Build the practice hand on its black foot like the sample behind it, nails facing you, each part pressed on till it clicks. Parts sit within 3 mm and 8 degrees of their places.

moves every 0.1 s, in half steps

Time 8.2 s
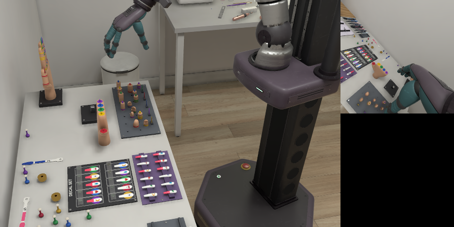C536 R469647536500600500411500455096t515488623i521606624m504606625r487607622l472604602e568558577

R502498501
hold
Ri501500500r500489501l500498501
Ri502500500m501500500r500458494l502476507
Ri502500500m502500500r502437467l506446496
Rm502500500r503449447l507439468
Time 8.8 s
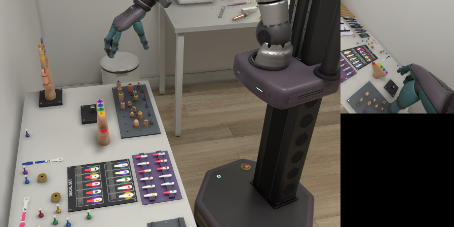C536 R469647536500600500411500455096t515488623i523605624m505606625r488563614l474577609e568558577

Rr502476456l505461455
Rr501496479l501489465
Rl500501483
Rt500501500i501499500m500499500r500501495
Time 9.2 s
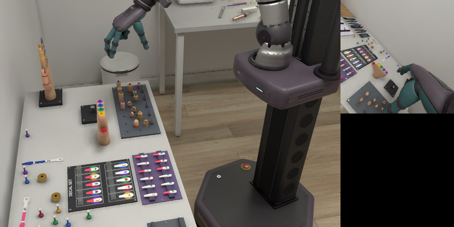C536 R469647536500600500411500455096t515488623i523606624m506606625r490539570l478539563e568558577

R498504496t500512501i500485501m500488500r500501496l501500497
R493510490500502500500i500485501
R484520481500506500500t500514501i500487500m500488500
R477528471500510500500t500512500i500489500m500488500
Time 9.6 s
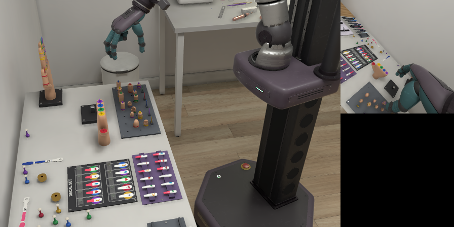C536 R468649534501600500410500456077t515500624i523590625m506594625r490540566l479539560e565558577

R468540459500514500500t500513500i500488500m500488500
R458550449500516500500t500513500i500488500m500488500
R450558440500518503500t500511500i500495500m500488500
R444564434500520503500t500503500i500495500m500495500
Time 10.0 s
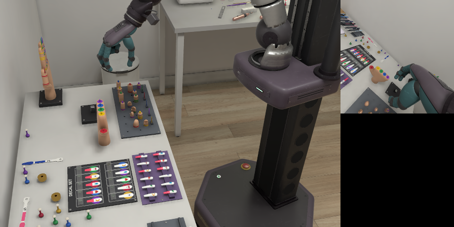C536 R461657526501600500406501465048t515516624i523577625m506579625r490540566l479539560e554560571

R445566432500520503500t500502500m500495500
R449566435500520503500t500499500i500499500m500499500
R456564445502518501500t501513498i500494499m500493498r500500498l500500498
R465558457500514500500t500501500i500499500m500499500r500500499l500500499
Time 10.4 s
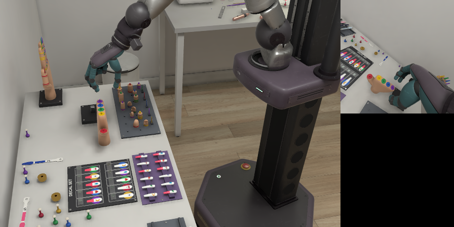C536 R451669515500600500403500476040t515519624i523574625m506574625r490540566l479539559e542566557

R477550471500510500500t501513498i500493499m500494499r500500498l500500499
R486540485t499496501i500503501m500502501r500500501l500500501
R495526494i500503500
hold
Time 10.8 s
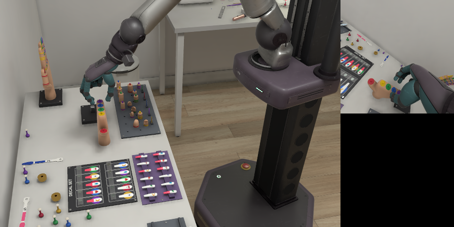C536 R448676511501600500402501480036t515522624i523573625m506573625r490540566l479539559e537570549

Rt500497500
hold
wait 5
R503498502
hold
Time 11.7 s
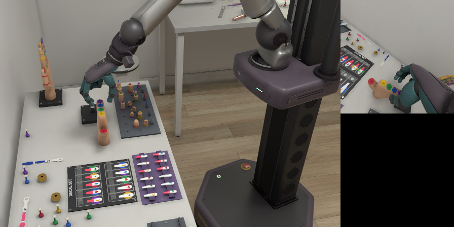C536 R448677511500600500402500480040t515519624i523574625m506574625r490540566l479539560e537570549

hold
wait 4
R499508502499500502500
R499518502499498502500
R499530502
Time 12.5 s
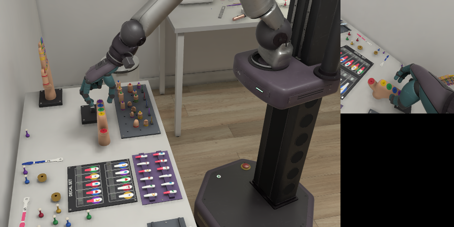C536 R448678511500600500402500480040t515519624i523574625m506574625r490540566l479539560e536570548

R499536502
R500536503
R502534501
R502524501
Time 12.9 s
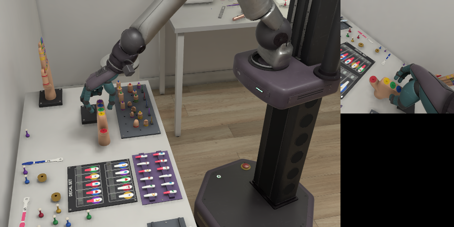C536 R447685511500600500402500479040t515519624i523574625m506574625r490540566l479539560e533573546

R502516501
hold
hold
hold
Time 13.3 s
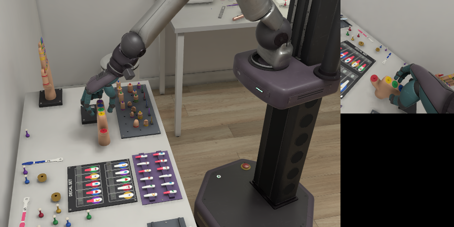C536 R447687511500600500402500479040t515519624i523574625m506574625r490540566l479539560e533574544

hold
Rt500505500i500496500m500495500
hold
Rt500505500i500496500m500495500
Rt500504500i500496500m500495500
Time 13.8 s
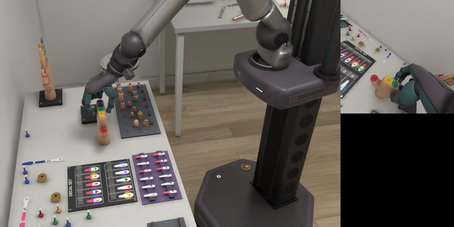C536 R447687511500600500402500479030t515524624i523570625m506569625r490540566l479539560e533574544

Rt500504500i500496500m500495500
Rt500504500i500496500m500495500
Rt500504500i500496500m500497500
Rt500499500i500496501m500500499
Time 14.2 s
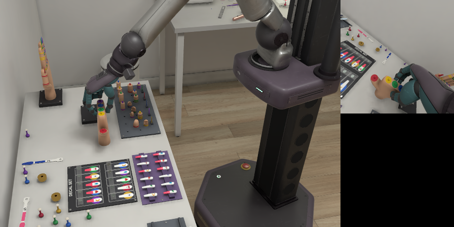C536 R447687511500600500402500479024t515527625i524566625m506565626r490540566l479539560e533574544

Ri500496500
Rt500506499i500499500m500496499
Rt501515496i499497498m500493498r500501498l500500498
Rt502522494i499494498m500490497r500500497l501500497
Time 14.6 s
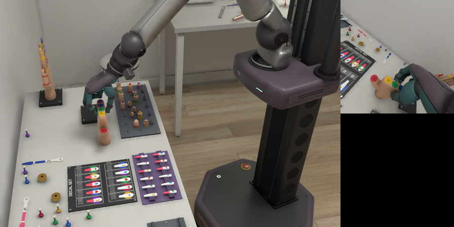C536 R447687511500600500402500479022t515528624i523565625m506564625r490540565l479539559e533574544

Rt502522493i499492497m500490496
Rt502520494i499491497m500489496r500500497l501501497
Rr500500497
Rm499489496r500500497l500500498
Rt501520494r500500497l500500498
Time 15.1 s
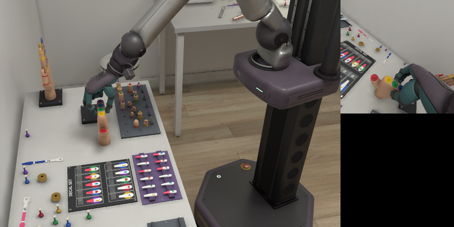C536 R447687511500600500402500479021t516528624i523564625m507564625r490540561l479540555e533574544

hold
Rr500501497l500501498
R502496501
R502490501
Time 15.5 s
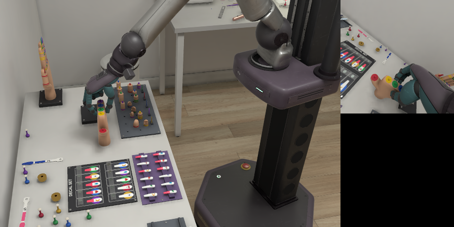C536 R447687511500600500402500479021t516528624i523564625m506564625r490541558l479541553e533573544

R502482501r499501499l500501499
R499474504
R495474516
R489474534i499492498r500501499l500501499
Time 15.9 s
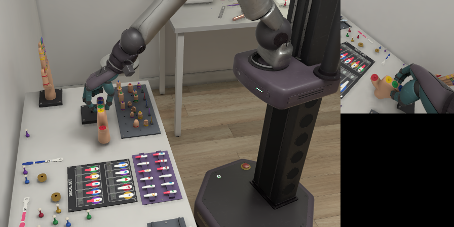C536 R447683511500600500402500479021t516528624i523564625m506564625r490542557l478541552e534572546

R481474556
R474470573
R466464589e491502593
R461460600e492506601
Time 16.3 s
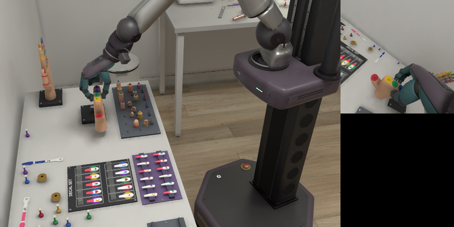C536 R443679522500600500402500479021t516529624i523565625m506564625r490542556l478542551e533571558

R459460606e495510601
R461462603e498514590
R467474592e496516576
R473488577e493518560
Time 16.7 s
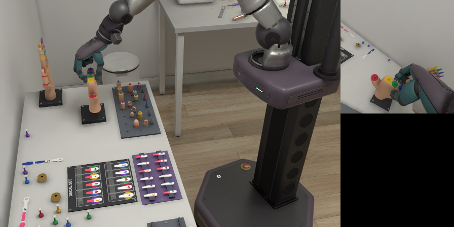C536 R436673540500600500402500479021t516529624i523565625m506564625r490542556l478542551e533573574

R482506551e490518537
R491516528e489516519
R497516510
hold
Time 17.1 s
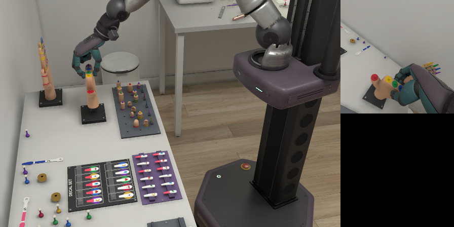C536 R433675547500600500402500479021t516529624i523565625m506564625r490542556l478542551e531576579

hold
hold
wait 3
Rt500519494m500489495r500501499
hold
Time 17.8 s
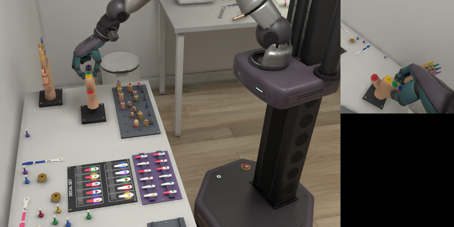C536 R433675547500600500402500479021t516528624i523565625m506564625r490542556l478542551e531576579

hold
R501498498500496503500
R500500497502492504500
R500504497
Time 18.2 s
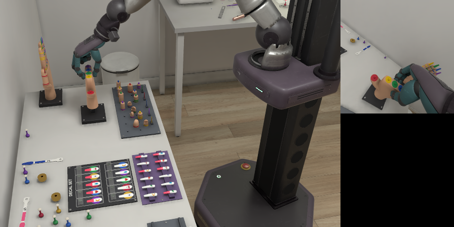C536 R433675547499600500403499477021t516528624i523564625m507564625r490543555l478542551e531576579

R501508498
R503512500500498500500
R503514500
R502516501
